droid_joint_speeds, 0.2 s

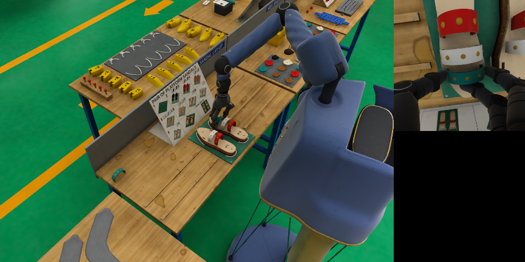R joints 96 60 -121 125 -66 -10 81, 558 -351 65, 0 4 -100, 35 94 3, 45, tips 0 -34 175, 15 56 179, -15 11 172. Torso joints 774. Base. Camera 52 930 1484, 30 -59 -74, -89 -46 0

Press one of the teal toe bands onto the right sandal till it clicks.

[0.00, 0.00, 0.00, 0.00, 0.00, 0.00, 0.00, 0.67, 0.000, -0.014, 0.002, 0.000, 0.013, 0.001, 0.000, 0.015, 0.000, 0.000, 0.000, 0.000, 0.00]
